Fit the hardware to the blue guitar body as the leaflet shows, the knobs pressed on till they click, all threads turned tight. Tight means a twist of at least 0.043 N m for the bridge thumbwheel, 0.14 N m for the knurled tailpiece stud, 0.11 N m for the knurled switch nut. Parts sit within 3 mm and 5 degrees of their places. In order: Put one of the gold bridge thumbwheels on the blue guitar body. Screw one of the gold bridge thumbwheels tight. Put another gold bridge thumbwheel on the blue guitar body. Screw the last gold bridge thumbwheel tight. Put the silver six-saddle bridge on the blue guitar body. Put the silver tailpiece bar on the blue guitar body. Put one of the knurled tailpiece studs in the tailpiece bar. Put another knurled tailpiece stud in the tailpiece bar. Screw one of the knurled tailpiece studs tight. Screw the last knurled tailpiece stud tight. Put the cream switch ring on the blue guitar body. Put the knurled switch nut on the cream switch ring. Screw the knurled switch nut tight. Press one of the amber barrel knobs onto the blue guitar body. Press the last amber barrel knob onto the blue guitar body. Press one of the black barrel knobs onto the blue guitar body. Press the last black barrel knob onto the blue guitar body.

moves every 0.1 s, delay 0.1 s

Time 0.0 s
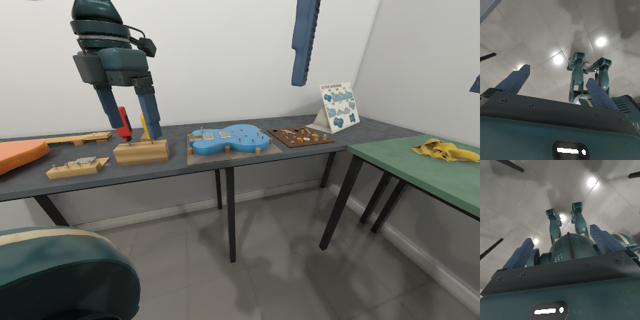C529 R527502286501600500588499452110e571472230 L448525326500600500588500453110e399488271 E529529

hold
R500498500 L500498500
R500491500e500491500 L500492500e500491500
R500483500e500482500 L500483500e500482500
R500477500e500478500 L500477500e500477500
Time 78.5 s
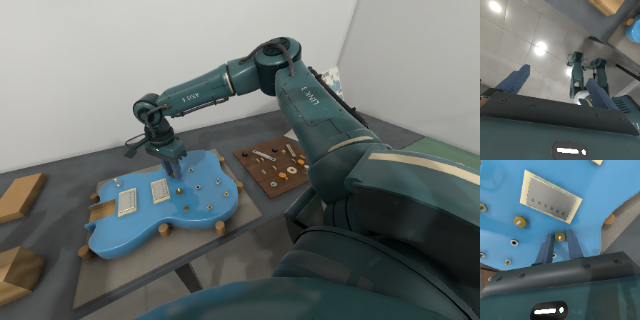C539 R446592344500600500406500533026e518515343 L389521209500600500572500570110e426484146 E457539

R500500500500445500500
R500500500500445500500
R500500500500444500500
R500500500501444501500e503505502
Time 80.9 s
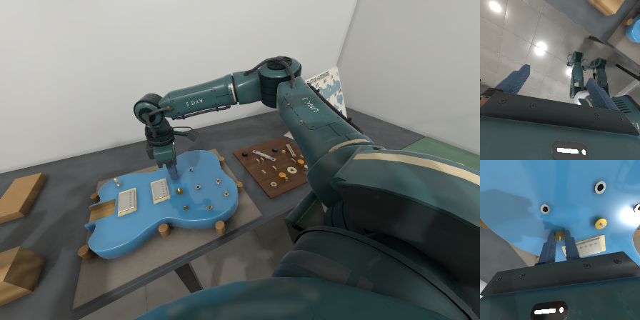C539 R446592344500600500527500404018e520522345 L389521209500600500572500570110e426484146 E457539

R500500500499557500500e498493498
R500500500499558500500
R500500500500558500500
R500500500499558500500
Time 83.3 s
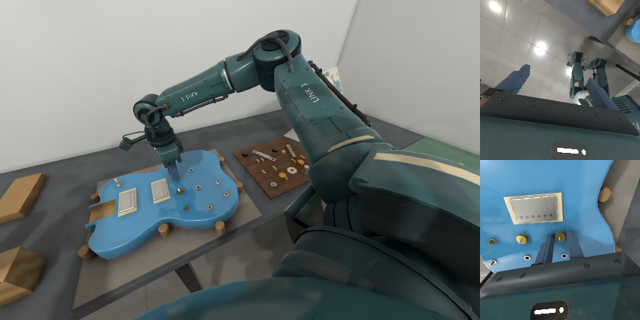C539 R446592344500600500439500580027e517511341 L389521209500600500572500570110e426484146 E457539

R500496500
R500490500
R505481502500499500500
R515472507500496500500
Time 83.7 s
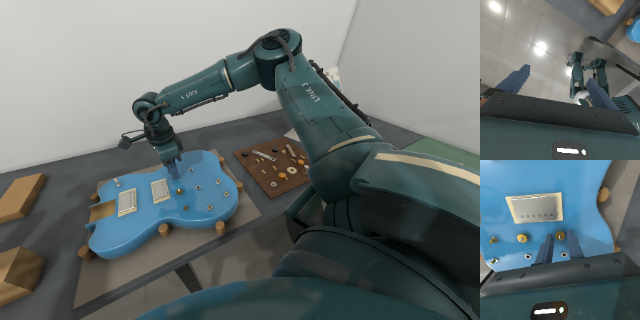C539 R446590344500600500439500579027e518511341 L389521209500600500572500570110e426484146 E457539

R529474514500493500500
R543486522500490500500
R552497526500487500500e554513509
R555501527500486500500e555519507
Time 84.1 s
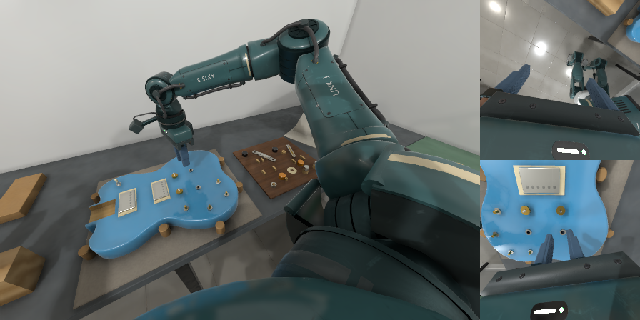C539 R458581349500600500432500573027e531508343 L389521209500600500572500570110e426484146 E457539

R555501527500485500500e553516501
R554500527500484499500e550519498
R554500527500484499500e547525496
R555501527500483499500e545523492
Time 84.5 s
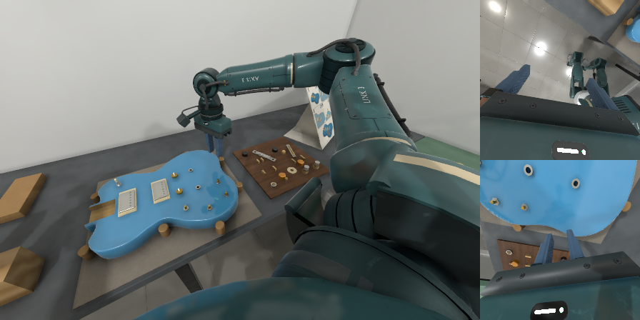C539 R481581361499600500417500556027e554516344 L389521209500600500572500570110e426484146 E457539

R555501527501483500500e542519488
R554500526501483500500e537517487
R554500526500483499500e533517486
R554500527500483499500e527517487
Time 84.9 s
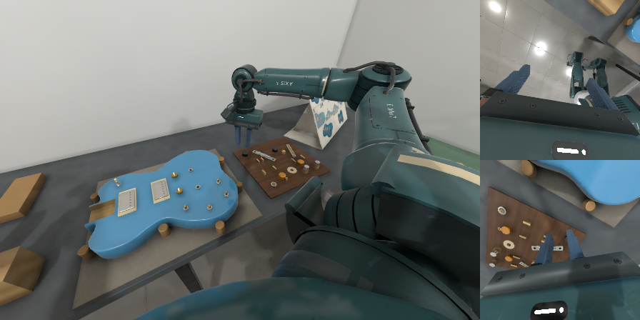C539 R505581373499600500406499534027e573525339 L389521209500600500572500570110e426484146 E457539

R555500527501483500500e525516486
R555500527501484500500
R554502527500484500500
R553504527500485499500
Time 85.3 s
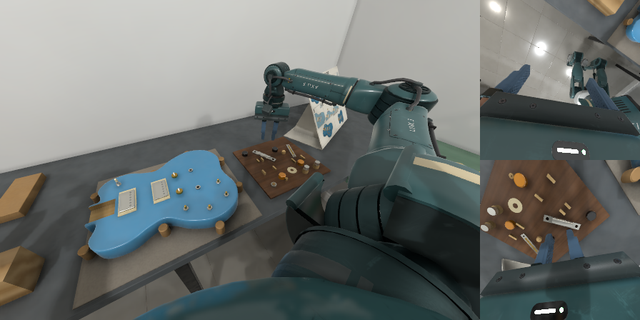C539 R528581384499600500401499510027e584532334 L389521209500600500572500570110e426484146 E457539

R548512524501486499500
R538524519501488500500
R527528514501491500500
R516522508501495499500
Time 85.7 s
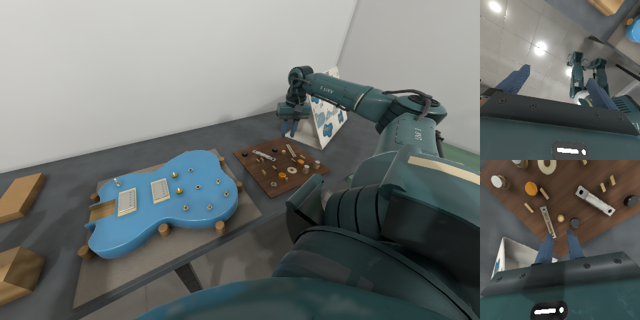C539 R548586395499600500401499490027e588537331 L389521209500600500572500570110e426484146 E457539

R507512504501497499500
R502504502
R501501501500500500500
R500500500
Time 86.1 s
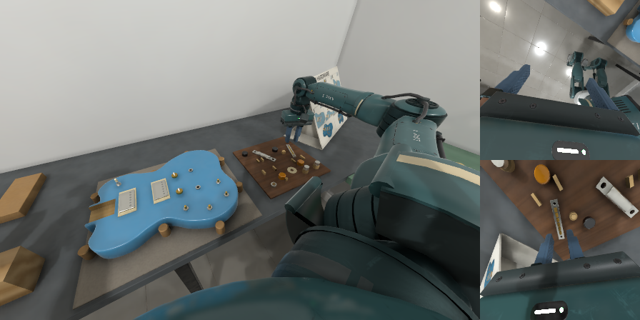C539 R553593397500600500401500484027e589538330 L389521209500600500572500570110e427484146 E457539

hold
hold
R500504496500501500500
R501509491500502500500
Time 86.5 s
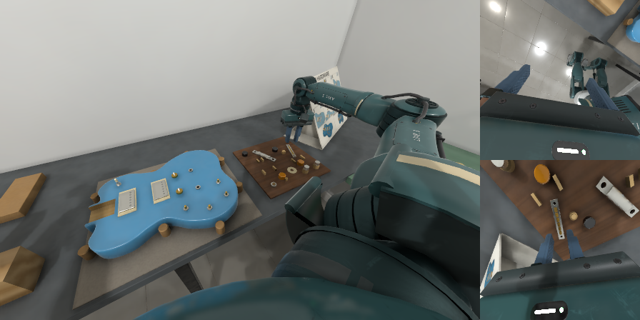C539 R553593397500600500401500485027e588538330 L389521209500600500572500570110e427484146 E457539

R502517490500503500500
R502522491
R501520495500501500500
R500514498
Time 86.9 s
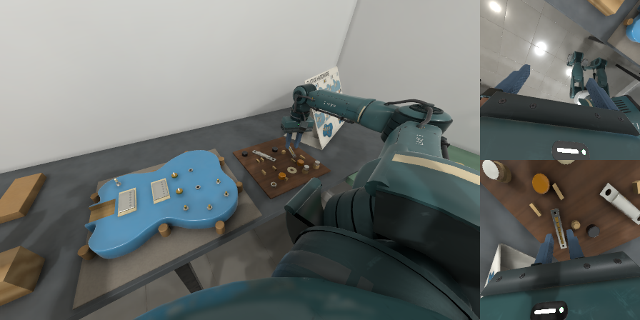C539 R554599393500600500401500488027e591540328 L389521209500600500572500570110e426484146 E457539

R499506500
hold
hold
R500500500500500500473
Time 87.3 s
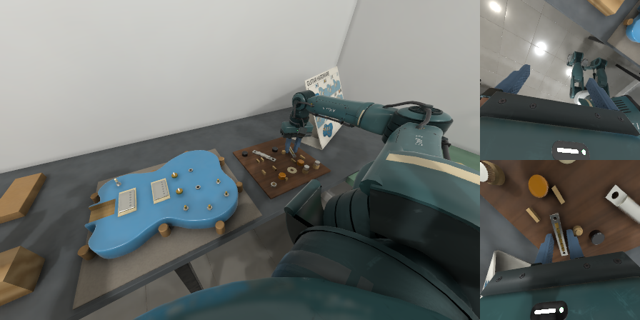C539 R554603393500600500401500488027e591540328 L389521209500600500572500570110e427484146 E457539

hold
hold
hold
hold
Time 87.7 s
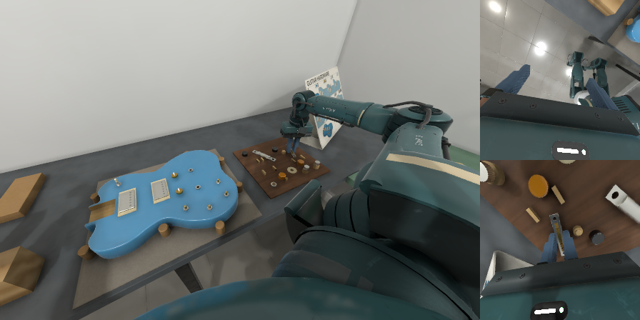C539 R554603393500600500401500488013e591540328 L389521209500600500572500570110e426484146 E457539

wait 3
R500493500
R500483500
R498468499500499500500
R494458497500498500500
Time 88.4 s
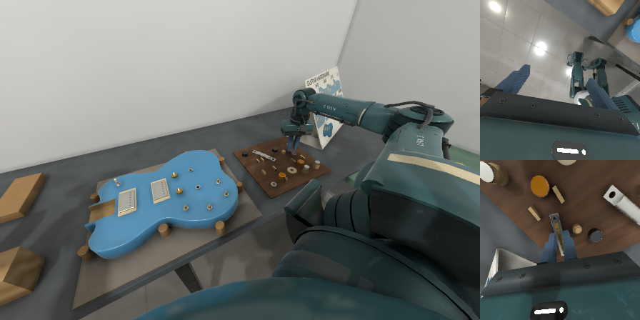C539 R554599393500600500401500488013e592540327 L389521209500600500572500570110e426484146 E457539

R481457489500497500500
R466464481499496500500
R454479475499495500500
R447492472500495500500
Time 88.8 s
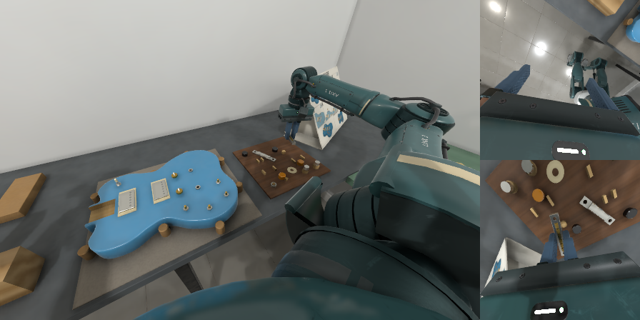C539 R546583388500600500401500484013e590539328 L389521209500600500572500570110e426484146 E457539

R445499470500495500500
R445500470499494500500
R445501470499494500500
R445501470500494501500e474482516
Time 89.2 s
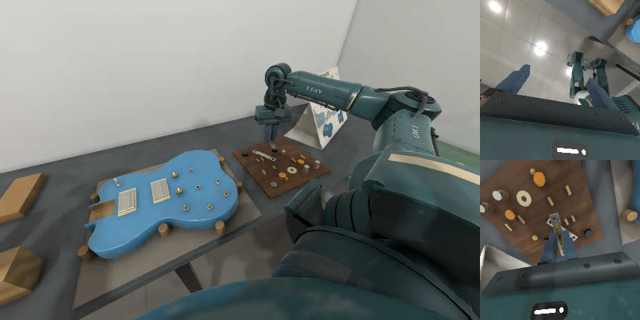C539 R523580376501600500403501476013e584534333 L389521209500600500572500570110e426484146 E457539

R445500470500494501500
R446499470500494501500
R445500470499494500500
R445500471500494501500
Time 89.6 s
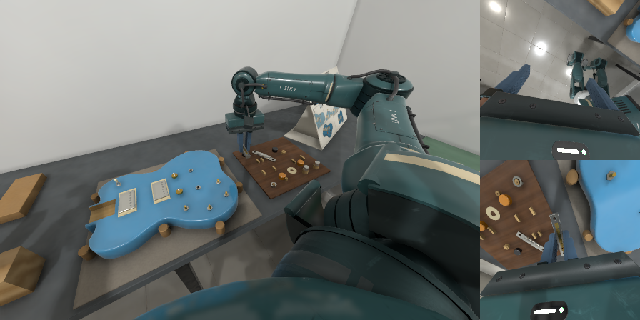C539 R500581363500600500405501467013e572527340 L389522209500600500572500570110e426484146 E457539

R445500471500494501500e452483512
R446500470500495500500e449484509
R446499471500495500500e447486506
R446500471500495501500e447489502
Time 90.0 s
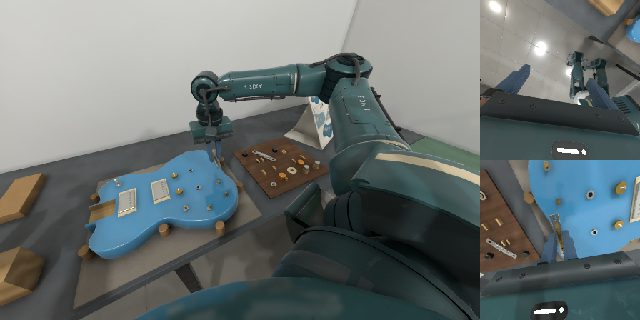C539 R476581350501600500409501459013e551520346 L389521209500600500572500570110e426484146 E457539

R450503473500496501500
R456506476500497501500
R470508484499497501500
R484509491
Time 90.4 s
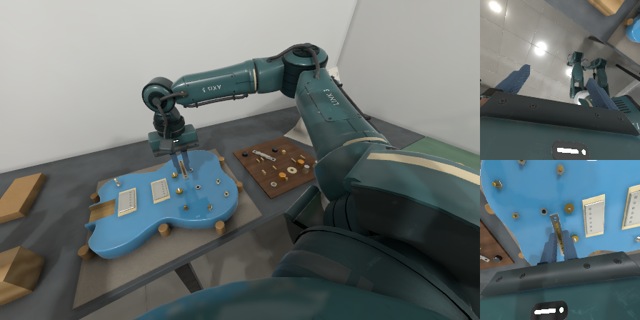C539 R455582338500600500411500454013e529517346 L389521209500600500572500570110e427484146 E457539

R494507497
hold
hold
hold
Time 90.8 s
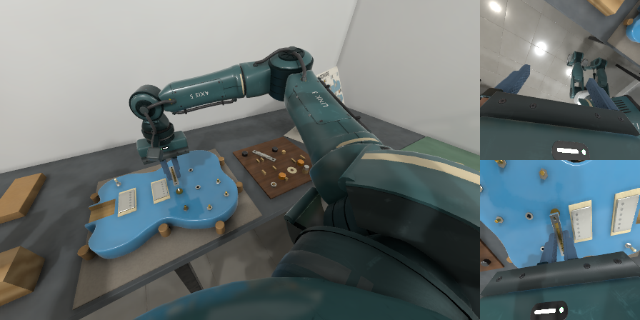C539 R450585335499600500412499452013e525518345 L389521209500600500572500570110e427484146 E457539

R501501500
R501503500
R501506500
R501508501
R500507501
